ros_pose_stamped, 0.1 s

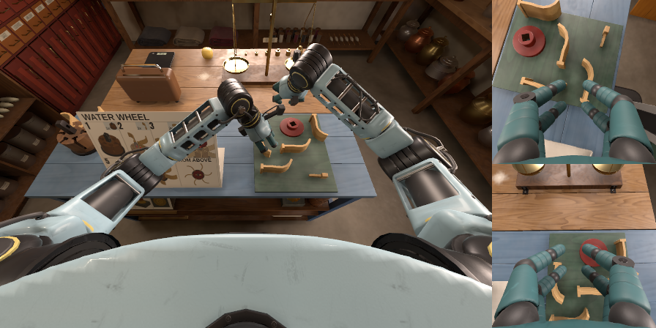R 602 -142 229, 57 0 -82, 0 -100 0, 23, tips 18 -20 131, 19 19 131, -19 19 131, -19 -20 131. L 446 -77 176, 11 -46 -88, -98 -22 0, 23, tips 19 20 131, 19 -19 131, -19 -20 131, -19 20 131. Base. Camera 118 -1 634, 46 0 -89, 0 -100 0
right_pose: {position: {x: 0.6019, y: -0.1420, z: 0.2286}, orientation: {x: -0.954, y: 0.000, z: -0.300, w: 0.001}}
right_gripper: {position: 0.0230}
right_thumb: {thumb_x: 0.0184, thumb_y: -0.0198, thumb_z: 0.1308}
right_index: {index_x: 0.0186, index_y: 0.0193, index_z: 0.1313}
right_middle: {middle_x: -0.0186, middle_y: 0.0195, middle_z: 0.1310}
right_ring: {ring_x: -0.0186, ring_y: -0.0197, ring_z: 0.1311}
left_pose: {position: {x: 0.4455, y: -0.0768, z: 0.1765}, orientation: {x: 0.757, y: -0.606, z: 0.191, w: 0.152}}
left_gripper: {position: 0.0230}
left_thumb: {thumb_x: 0.0187, thumb_y: 0.0198, thumb_z: 0.1310}
left_index: {index_x: 0.0186, index_y: -0.0194, index_z: 0.1312}
left_middle: {middle_x: -0.0186, middle_y: -0.0196, middle_z: 0.1311}
left_ring: {ring_x: -0.0186, ring_y: 0.0196, ring_z: 0.1308}
base: {forward: 0.0000, left: 0.0000, turn_left: 0.000}

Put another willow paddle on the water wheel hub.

right_pose: {position: {x: 0.6019, y: -0.1419, z: 0.2285}, orientation: {x: -0.954, y: 0.000, z: -0.300, w: 0.001}}
right_gripper: {position: 0.0229}
right_thumb: {thumb_x: 0.0183, thumb_y: -0.0197, thumb_z: 0.1307}
right_index: {index_x: 0.0186, index_y: 0.0194, index_z: 0.1312}
right_middle: {middle_x: -0.0186, middle_y: 0.0189, middle_z: 0.1311}
right_ring: {ring_x: -0.0186, ring_y: -0.0198, ring_z: 0.1311}
left_pose: {position: {x: 0.4159, y: -0.1164, z: 0.1338}, orientation: {x: 0.718, y: -0.655, z: 0.175, w: 0.158}}
left_thumb: {thumb_x: 0.0188, thumb_y: 0.0205, thumb_z: 0.1307}
left_index: {index_x: 0.0186, index_y: -0.0193, index_z: 0.1312}
left_middle: {middle_x: -0.0186, middle_y: -0.0194, middle_z: 0.1311}
left_ring: {ring_x: -0.0186, ring_y: 0.0196, ring_z: 0.1307}
base: {forward: 0.0000, left: -0.0001, turn_left: 0.000}
